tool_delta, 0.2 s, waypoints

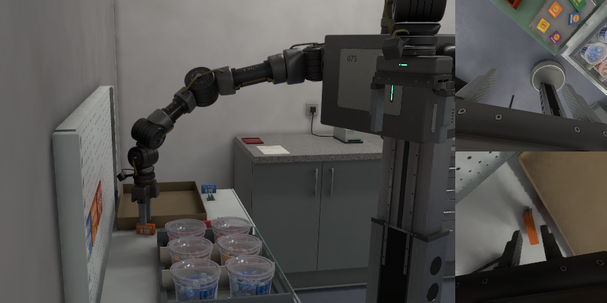R -261 557 1445, 0 100 0, 18 0 98, 32. L 298 139 776, 0 100 0, -57 0 82, 110. Base. Camera 610, 0 22 97, 100 -1 0

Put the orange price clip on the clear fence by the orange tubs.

R500500520500500500500 L500500500 B500500500
